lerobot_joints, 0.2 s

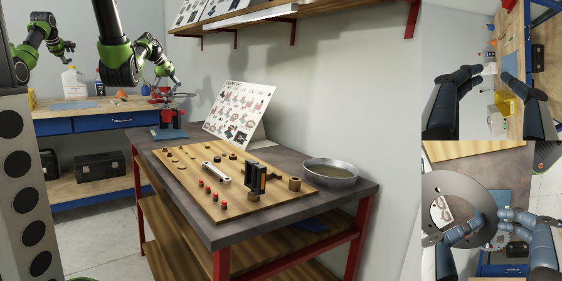R joints -17 13 99 -38 -90 -124, 571 -151 1063, 3 -4 -100, -68 73 -5, 20, tips 0 -21 130, 12 17 131, -12 16 131. L joints 20 8 124 0 -99 0, 610 413 1241, 90 33 -30, -29 -10 -95, 30, tips 0 24 145, 12 -23 146, -12 -23 146. Torso joints 802. Base. Camera -504 -705 1223, 91 29 -30, 31 -95 1
{"right_j1.pos": -16.7, "right_j2.pos": 13.2, "right_j3.pos": 99.3, "right_j4.pos": -37.8, "right_j5.pos": -90.3, "right_j6.pos": -124.0, "right_grip.pos": 16, "right_thumb_x.pos": 0.0, "right_thumb_y.pos": -20.7, "right_thumb_z.pos": 129.9, "right_index_x.pos": 11.5, "right_index_y.pos": 16.8, "right_index_z.pos": 131.1, "right_middle_x.pos": -11.5, "right_middle_y.pos": 16.5, "right_middle_z.pos": 130.9, "left_j1.pos": 19.9, "left_j2.pos": 7.9, "left_j3.pos": 123.8, "left_j4.pos": -0.2, "left_j5.pos": -99.3, "left_j6.pos": -0.1, "left_grip.pos": 24, "left_thumb_x.pos": 0.0, "left_thumb_y.pos": 24.0, "left_thumb_z.pos": 145.5, "left_index_x.pos": 11.5, "left_index_y.pos": -22.9, "left_index_z.pos": 146.1, "left_middle_x.pos": -11.5, "left_middle_y.pos": -22.9, "left_middle_z.pos": 146.1, "t1.pos": 802.3, "forward.pos": 0.0, "left.pos": 0.0, "turn_left.pos": 0.0}

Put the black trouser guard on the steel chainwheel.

{"right_j1.pos": -19.9, "right_j2.pos": 15.9, "right_j3.pos": 96.1, "right_j4.pos": -33.6, "right_j5.pos": -84.7, "right_j6.pos": -130.3, "right_grip.pos": 4, "right_thumb_x.pos": 0.0, "right_thumb_y.pos": -7.9, "right_thumb_z.pos": 123.1, "right_index_x.pos": 11.5, "right_index_y.pos": 7.7, "right_index_z.pos": 127.1, "right_middle_x.pos": -11.5, "right_middle_y.pos": 7.5, "right_middle_z.pos": 126.0, "left_j1.pos": 19.9, "left_j2.pos": 7.9, "left_j3.pos": 123.8, "left_j4.pos": -0.2, "left_j5.pos": -99.3, "left_j6.pos": -0.1, "left_grip.pos": 24, "left_thumb_x.pos": 0.0, "left_thumb_y.pos": 23.6, "left_thumb_z.pos": 145.4, "left_index_x.pos": 11.5, "left_index_y.pos": -23.2, "left_index_z.pos": 146.2, "left_middle_x.pos": -11.5, "left_middle_y.pos": -23.2, "left_middle_z.pos": 146.2, "t1.pos": 802.3, "forward.pos": -0.1, "left.pos": -0.1, "turn_left.pos": 0.0}
